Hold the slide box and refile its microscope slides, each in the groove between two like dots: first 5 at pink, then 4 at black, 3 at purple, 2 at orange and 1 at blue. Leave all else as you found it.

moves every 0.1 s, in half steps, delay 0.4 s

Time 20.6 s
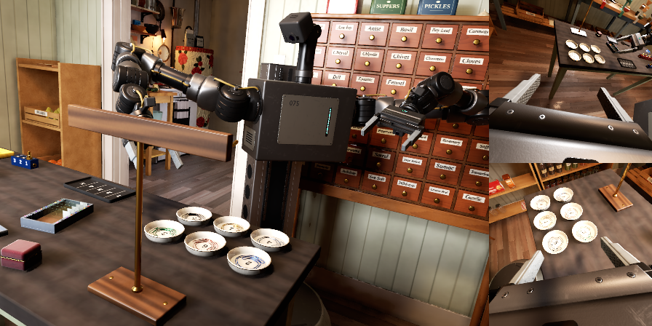C515 R455565461552566445435489425110e402502559 L599539488434551445430485570110e702513547

hold
R493502499500506500500
R480508499498514499500
R463514500498524496500
R448520500497532495500
R440522499497538495500
R438524499497540495500
R438524499498540496500
R436526500498542496500
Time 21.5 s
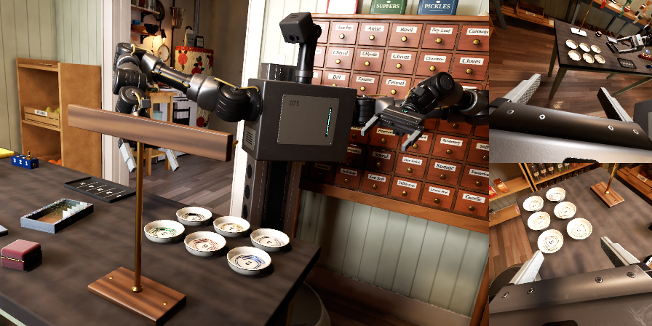C515 R450567461547564440427490432110e403503561 L599539488434551445430485570110e702513547

R438524499497542495500
R436524500497540495500
R436524500497540495500
R436524500498540496500
R438526502498540496500
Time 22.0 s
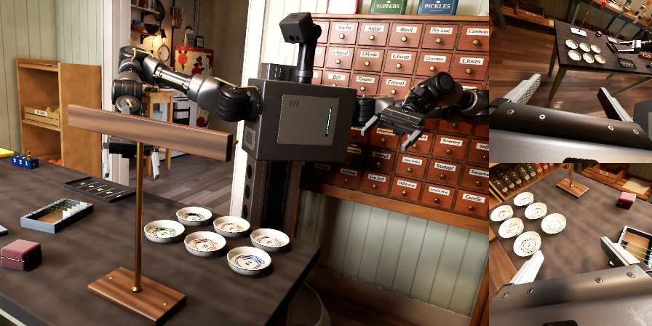C515 R435573461527561426409492460110e403505568 L599539488434551445430485570110e702513547

R435526502498540496500
R436524503497540495500e497524503
R435524502497542495500e495524503
R442522503497538495500
R453518502498530496500
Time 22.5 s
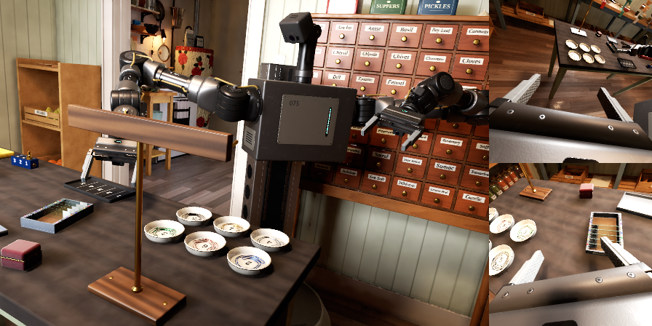C515 R420579461504559419400496491110e403509572 L599539488434551445430485570110e702513547

R469512502498520499500
R485506503
hold
hold
hold
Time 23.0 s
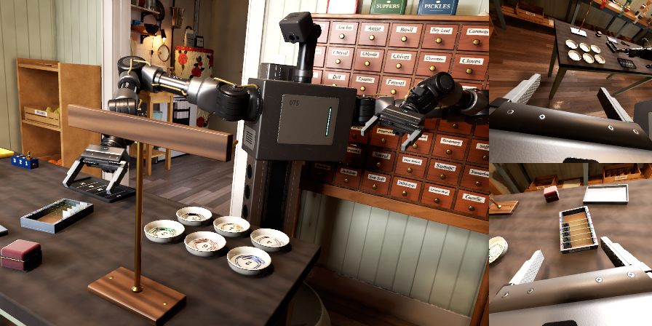C515 R407584461483557420402500520110e402513572 L599539488434551445430485570110e702513547

R494506489
R489516480
R483530464
R481542460
R486540461
R491534474
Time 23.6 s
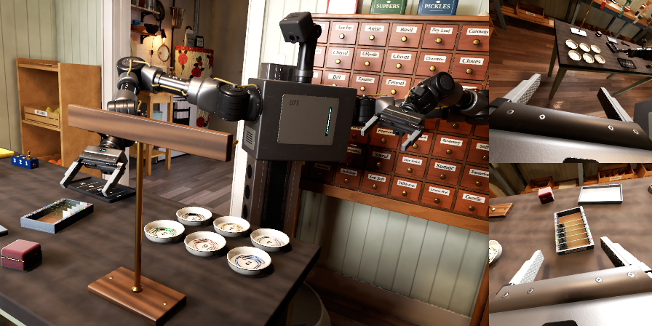C515 R405585461481557420403500523110e402514571 L599539488434551445430485570110e702513547

R496518486
hold
hold
R502498501500500500460
R500500500500500500460
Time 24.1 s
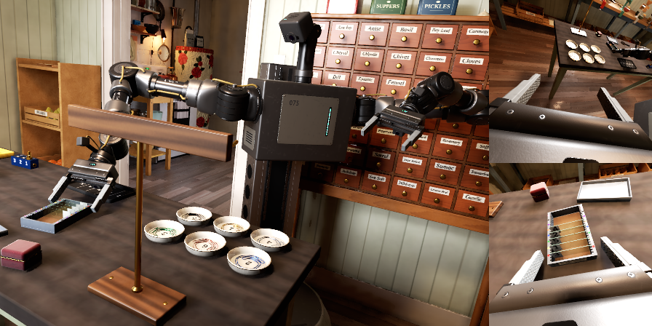C515 R402593453481557420403500523110e399519562 L599539487434551445430485570110e702513547

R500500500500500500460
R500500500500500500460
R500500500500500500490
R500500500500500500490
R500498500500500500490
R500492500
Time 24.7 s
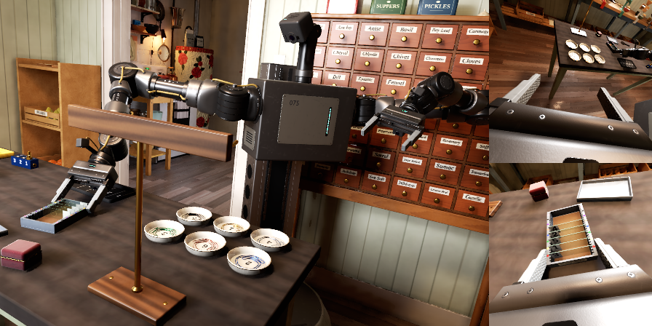C515 R402593453481557420403500523086e399520561 L599539488434551445430485570110e702513547

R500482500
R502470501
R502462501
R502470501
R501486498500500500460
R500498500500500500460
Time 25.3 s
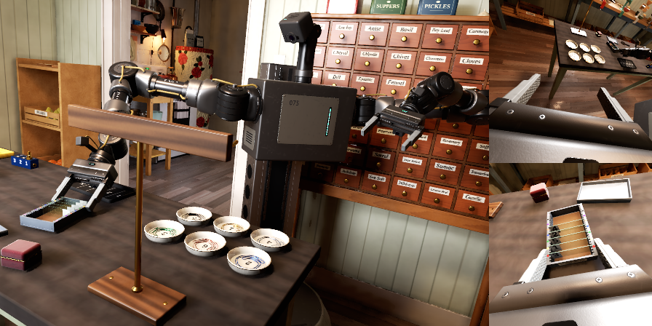C515 R402592453481557420403500523086e399519561 L599539488434551445430485570110e702513547

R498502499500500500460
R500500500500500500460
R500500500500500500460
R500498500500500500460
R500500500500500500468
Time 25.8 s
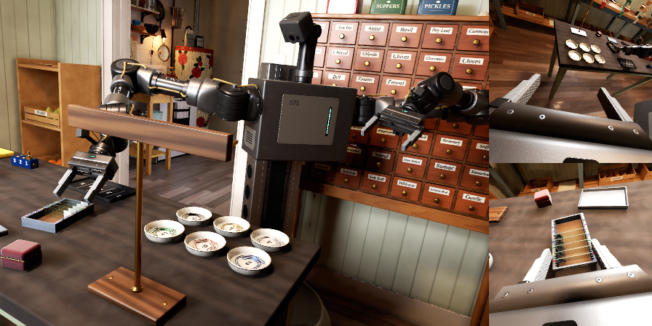C515 R402587453481557420403500523068e400516562 L599539488434551445430485570110e702513547

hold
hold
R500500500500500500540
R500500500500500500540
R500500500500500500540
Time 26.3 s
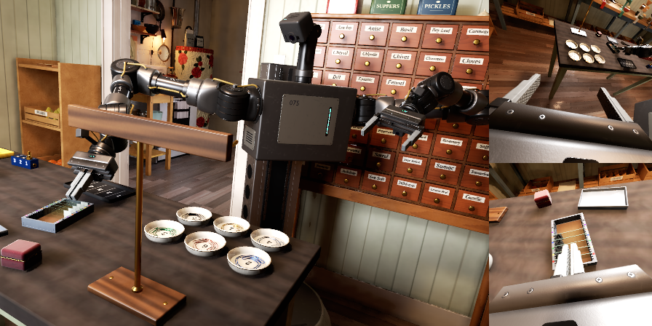C515 R402587453481557420403500523000e400516562 L599539488434551445430485570110e702513547

R500500500500500500540
R500498500500500500540
R500498500500500500540
R500500500500500500540
R502500501500500500540
R500500500500500500540
R500500500500500500540
R500500500500500500540
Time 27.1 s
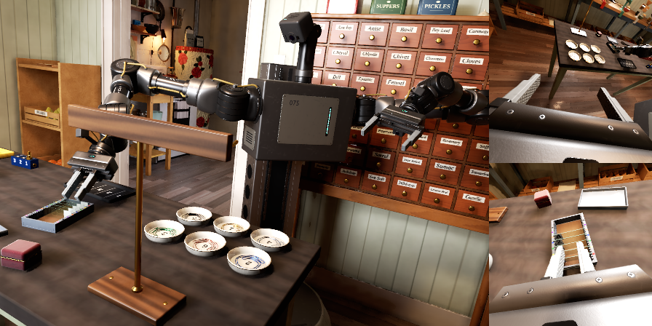C515 R402587453481557420403500523032e400516562 L599539488434551445430485570110e702513547

R502500501500500500527
hold
hold
R500504500
R500516500
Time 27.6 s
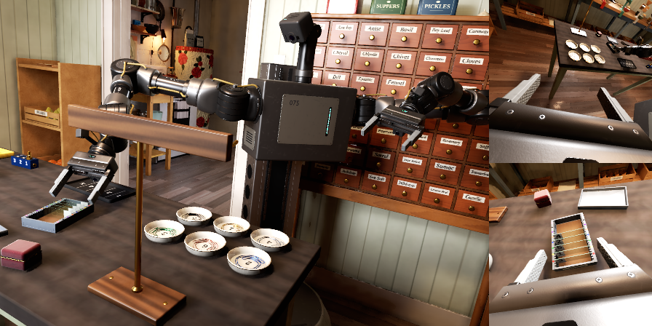C515 R402587453481557420403500523104e400516562 L599539488434551445430485570110e702513547

R500528503
R500534503
R500530503
hold
hold
hold
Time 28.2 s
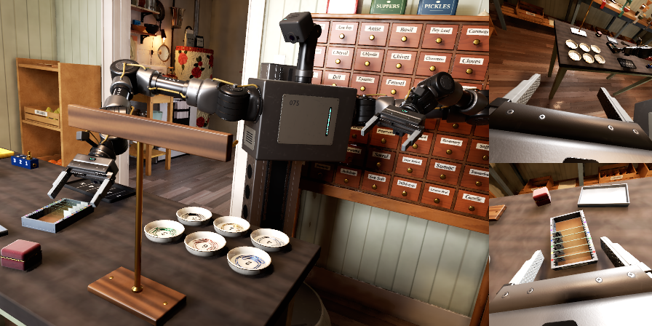C515 R402590453481557420403500523109e400517562 L599539488434551445430485570110e702513547

R502500501500500500460
R502500501500500500460
R499500502500500500460
R500500500500500500460
R500500500500500500490
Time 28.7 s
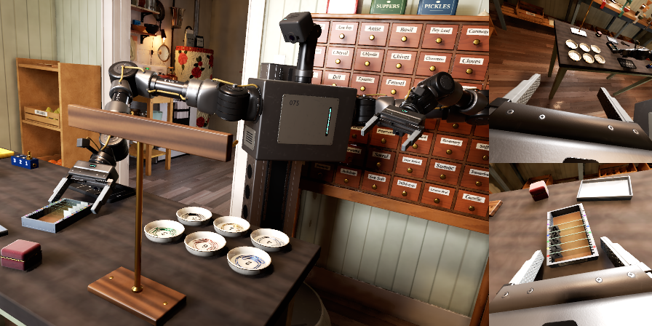C515 R402593453481557420403500523109e399519561 L599539488434551445430485570110e702513547

R500500500500500500490
R500496500500500500490
R500490500
R500478500
R500466500
R500464500
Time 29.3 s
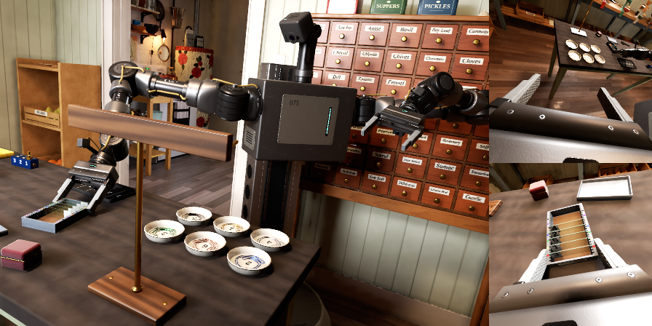C515 R402594453481557420403500523086e399519561 L599539488434551445430485570110e702513547

R502476501
hold
hold
hold
R501484498 L500500500500500500460
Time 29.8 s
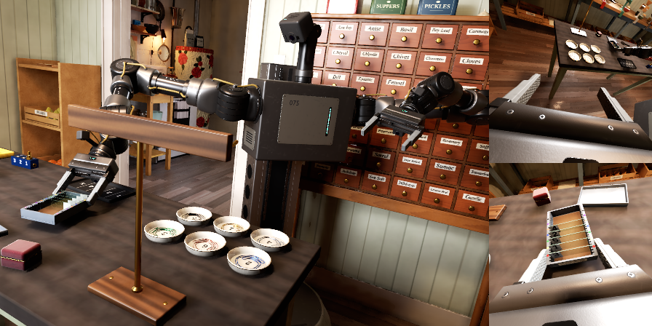C515 R402588453481558420403500523086e400516562 L599539488434551445430485570110e702513547

R507470495500498500500 L502500501500500500460
R528456479500490500500e501488496 L502500501500500500460
R554456462501482498500e498490475 L502500501500500500460
R580470445503476500500e493500449 L500500500500500500460
R596490435504472498500e491510431 L500500497500500500460
R606502433504468498500 L500500497500500500461
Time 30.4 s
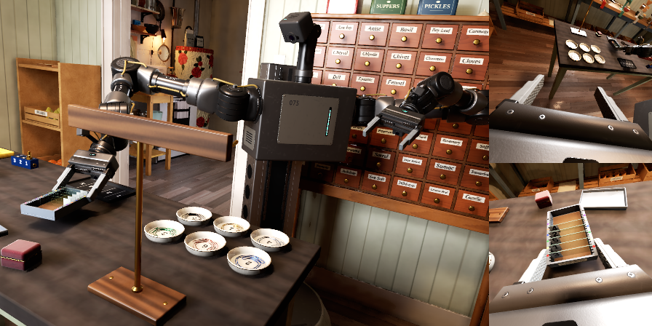C515 R402585453481558420403500523086e400514563 L599539488434551445430485570090e702513547

R610502437504468498500 L500500500
R612498444503468500500
R614496448501468498500
R617496453501468498500
R619496457501468498500
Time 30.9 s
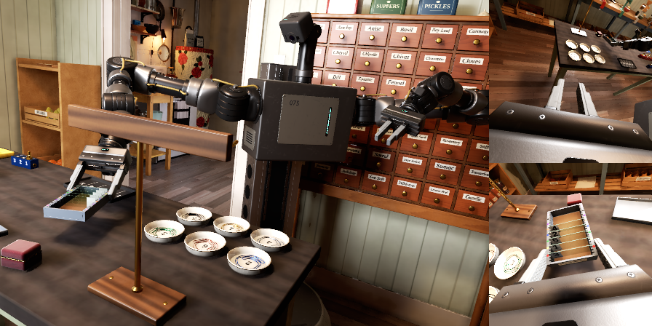C515 R418580442495559420400500506086e399515551 L599539488434551445430485570025e702513547

R621492461501468498500
R619490466501468498500
R621486473500466500500
R625486478500466500500 L498500499
R624484485500468500500 L494500489503498497500
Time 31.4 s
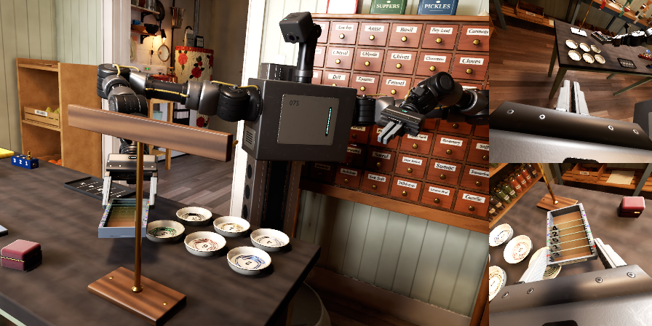C515 R447580428519562423403502477086e399521531 L599539488434551445430485570006e702513547

R625482489501468498500 L486500477507494492500
R624478494500468497500 L471500457513488488500
R623478498498468499500e544520419 L459502441517484483500
R622476505498466499500e545514423 L448500429521480479500
R623474511498466499500e551506423 L446500425522478477500
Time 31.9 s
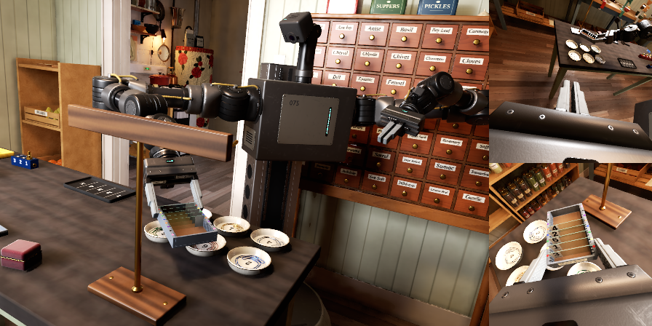C515 R473577422537562431411502455086e404528512 L599539487434551445430485570006e702512546

R620470517497466497500e554506428 L448500423524478476500
R619468524497468497500 L448500423524478476500
R618466528497468497500 L448498423524478476500
R617466535497466497500 L446498425522478477500e357438442
R614464540497466497500 L445500426522478477500e351432461
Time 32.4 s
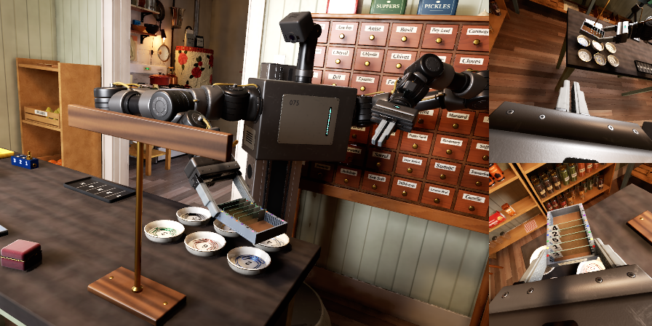C515 R505572421556562444428502431086e414533493 L589539473450567446420486558006e684497525

R612460544497466497500 L445502426521478479500e345442469
R604460548497468497500 L445510432517482480500
R594462547495470496500 L444518439513486485500e366486474
R572472536497478497500 L445530450508492491500e389496481
R549480526497486497500 L450534460504494495500e412506485
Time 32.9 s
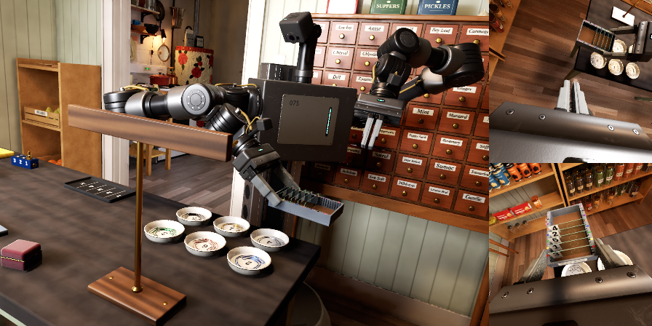C515 R533564428570560460449502414086e428534477 L577539455473585454409493541006e652481510

R522490514498492499500 L461532472
R509494508 L472524481
L485514490
hold
L500500500
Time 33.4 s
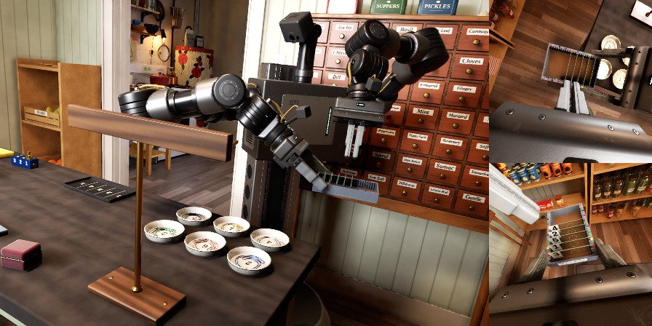C515 R553557437577558474468500405086e441532467 L564544442487591462405500531006e622477505

hold
hold
L500504500
L500508500497500500500
L499510502
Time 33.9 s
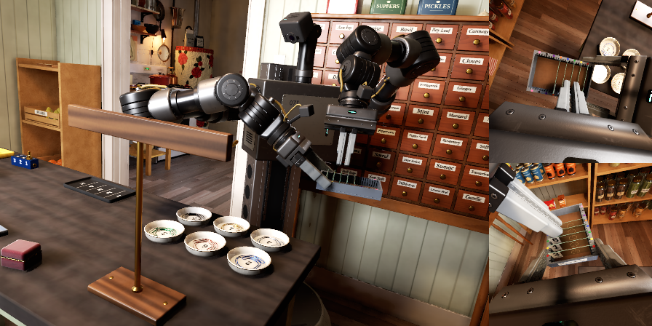C515 R554556438578557475470500405086e441532466 L560548439488591461405500530006e617480503

L499510502
L499512502
L500516500
L502516501
L502514501
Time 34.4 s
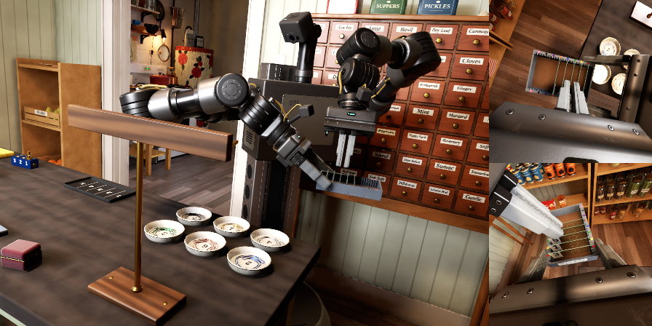C515 R554556438578557475470500405086e441532467 L560549439488591460405500530006e618480503

L502508501
hold
hold
L500500500500500500497
hold
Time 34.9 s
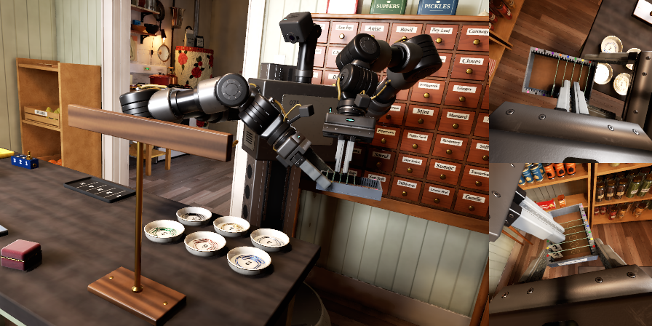C515 R554556438578557475470500405086e441532467 L560552439488591460405500530006e618482502

hold
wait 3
L502498501
L502490501501500498500
L502478501
L500466500
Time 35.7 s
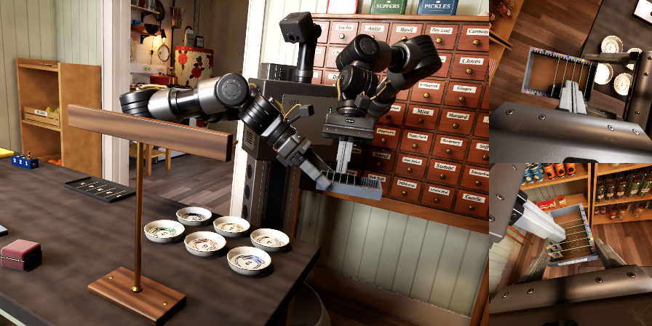C515 R554556438578557475470500405086e441532467 L560553439488591460405500530000e618483502

L503460500
L517466496
L538478490497500500500
L564490481496500502500
L579498476493500502500
L578502477
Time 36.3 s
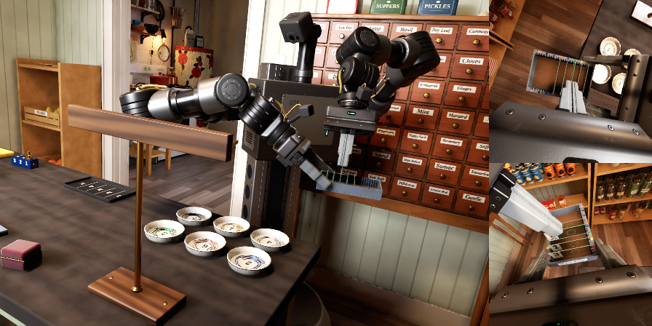C515 R554556438578557475470500405086e441532467 L560548439488591461405501530000e617480503

L560506483496500502500
L532512491
L511516496
L500512500
hold
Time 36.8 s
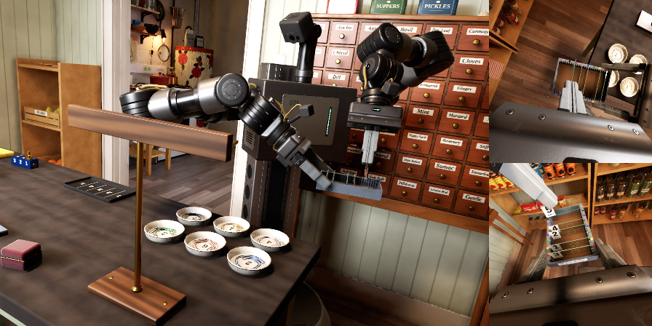C515 R554556438578557475470500405086e441532467 L572545435487590458405501530000e629479505

hold
hold
L500502500
L500506500
L502508501
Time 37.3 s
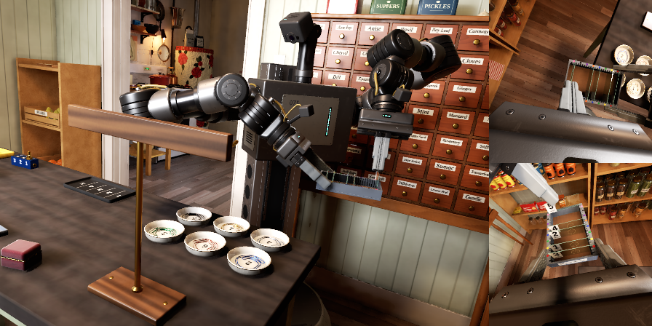C515 R554556438578557475470500405086e441532467 L578547434487589457405501530000e633481504

hold
L500506503
L500506503
hold
hold
L500500500
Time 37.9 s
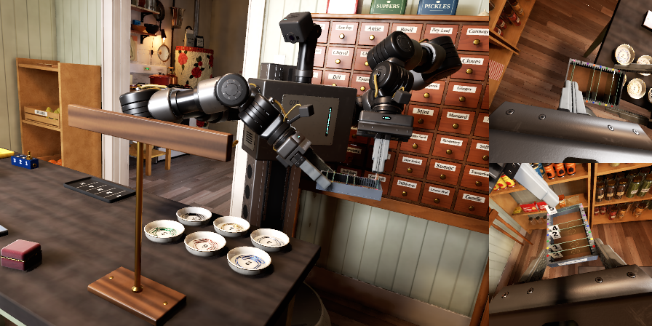C515 R554556438578557475470500405086e441532467 L578549434487589457405501530000e633482504

R500498500500502500500
hold
hold
hold
L500508500504500498500
L500516500507500498500
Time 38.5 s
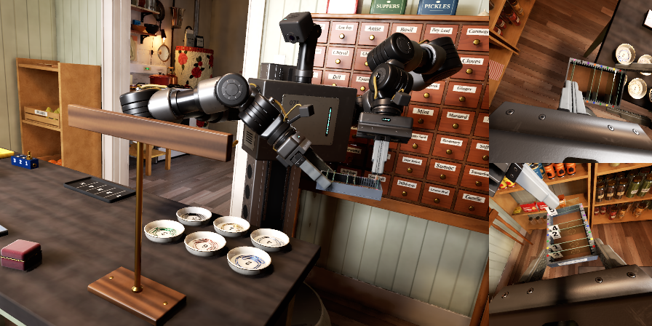C515 R554556438578557475470500405086e441532466 L578549434487589457405501530000e633482504

L500518500507500498500
L501514498504500498508
hold
hold
L499500502
L499498502
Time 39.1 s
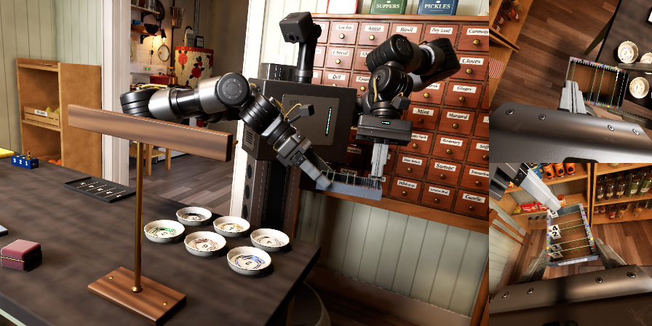C515 R554556438578558475469500405086e441531466 L578552434488591460405501530000e632483503

L499488502
L499476502
L489476504503500500500
L478486507
L462496510503500500500
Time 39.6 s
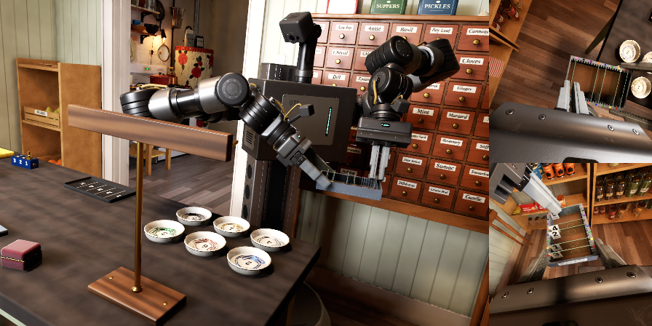C515 R554556438578557474469500405086e441531466 L578553434488591460405501530006e631484502

L454500513
L454502513
L465504512
L481512507
L493518505
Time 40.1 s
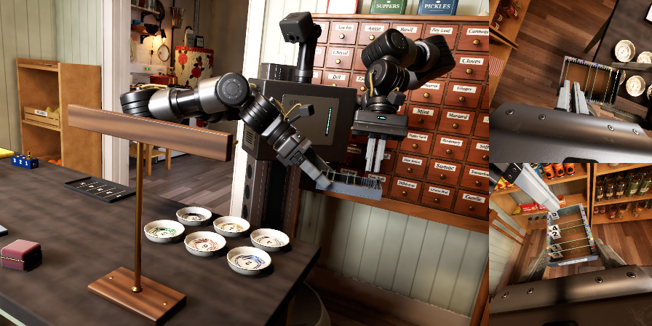C515 R554556438578557474469500405086e441531466 L574549435488592462405500530006e627482503

L499518502
L500514500
hold
hold
L500500500
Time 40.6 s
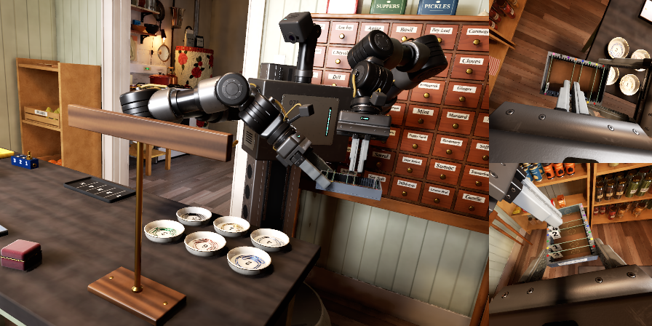C515 R554556438578557474469500405086e441531466 L567551437488592462405500530006e623482502

hold
hold
L502500501500500500497
hold
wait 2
L500494500
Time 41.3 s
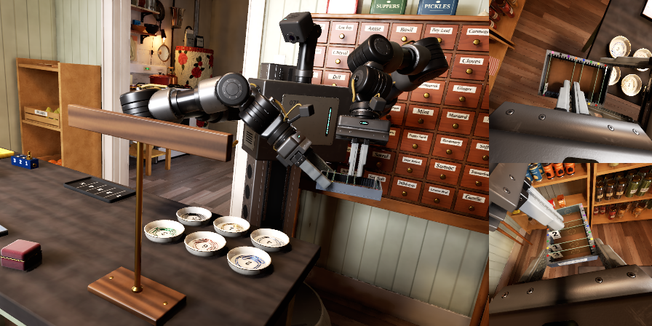C515 R554556438578557474469500405086e441531466 L567553437488592462405500530006e623483502

L500484500
L500470500
L499460502
L507462501
L521472494497500500500
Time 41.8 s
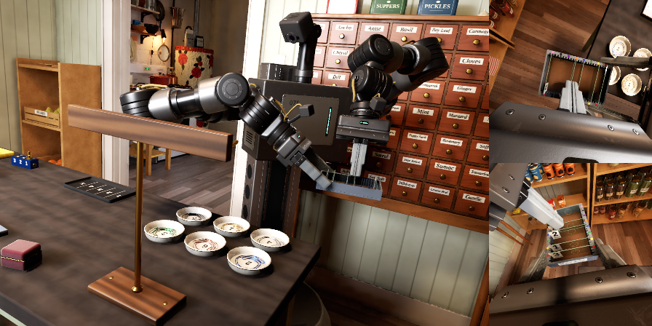C515 R554556438578557474469500405086e441531466 L567553437488592462405500530000e623483502

L535488490494500500500
L539500489493500502500
L533510492
L518514494
L504514498
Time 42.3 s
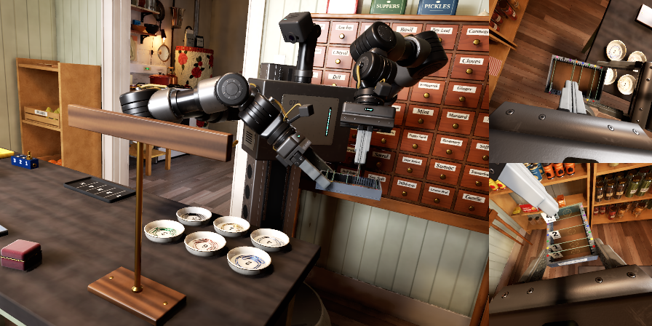C515 R554556438578557474469500405086e441531466 L569545436488591461405501530000e623480504

hold
hold
L502500501
hold
hold
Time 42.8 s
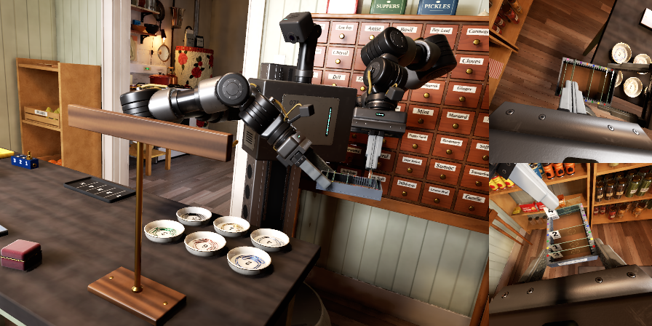C515 R554556438578557474469500405086e441531466 L574547435487590459405501530000e629481504

hold
L500502500
L502506501
L500508503
L500506503
L500506503
L502506501499500502500
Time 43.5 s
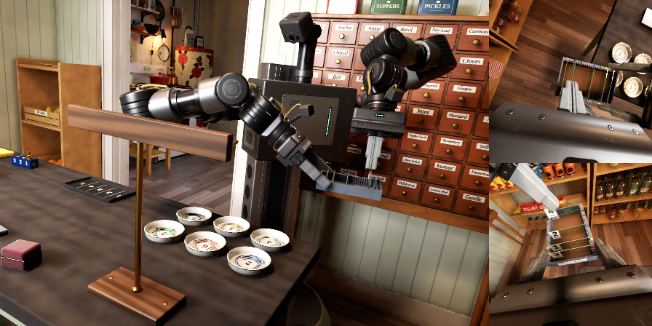C515 R554556438578557474469500405086e441531466 L574548435487590459405501530000e629481503

hold
hold
L500500500
L499500502
hold
